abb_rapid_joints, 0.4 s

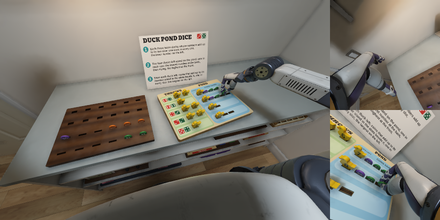R joints 90 90 -95 106 82 -49 11, 505 -472 861, 1 0 -100, 99 12 1, 1, tips 14 37 124, 24 51 125, 6 54 125, -10 43 56, -22 42 51. L joints 119 49 -75 67 82 -96 17, 607 380 1218, 0 0 -100, -100 0 0, 96, tips 15 12 123, 21 -106 124, 4 -106 125, -13 -107 122, -28 -104 102. Torso joints 580. Base. Head -15 51. Camera 124 -19 1286, 61 -16 -78, -25 -97 0
T_ROB_R: MoveAbsJ [90.3,90.2,-94.5,105.5,82.0,-49.1,11.4], vmax, fine, tool0;
T_ROB_R: g_MoveTo 1.1;
T_ROB_R: Set_thumb [14.1,36.7,123.9];
T_ROB_R: Set_index [24.0,51.4,125.5];
T_ROB_R: Set_middle [6.4,54.2,125.3];
T_ROB_R: Set_ring [-10.2,43.0,56.0];
T_ROB_R: Set_little [-21.9,41.8,51.1];
T_ROB_L: MoveAbsJ [119.3,49.3,-75.3,67.4,82.0,-96.2,17.1], vmax, fine, tool0;
T_ROB_L: g_MoveTo 96.0;
T_ROB_L: Set_thumb [15.1,12.0,123.1];
T_ROB_L: Set_index [21.1,-105.7,124.2];
T_ROB_L: Set_middle [4.0,-106.2,125.3];
T_ROB_L: Set_ring [-12.5,-106.9,121.5];
T_ROB_L: Set_little [-28.1,-104.4,102.2];
Set_torso [580.1];
Set_base [0.0,0.0,0.0];
Set_head [-14.6,51.2];

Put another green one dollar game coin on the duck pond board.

T_ROB_R: MoveAbsJ [89.8,90.0,-94.5,106.7,77.3,-49.5,18.8], vmax, fine, tool0;
T_ROB_R: g_MoveTo 0.0;
T_ROB_R: Set_thumb [17.0,49.7,119.9];
T_ROB_R: Set_index [22.0,43.6,121.8];
T_ROB_R: Set_middle [5.4,47.7,121.8];
T_ROB_R: Set_ring [-10.6,42.5,55.6];
T_ROB_R: Set_little [-21.5,41.8,51.0];
Set_base [0.0,0.2,0.0];
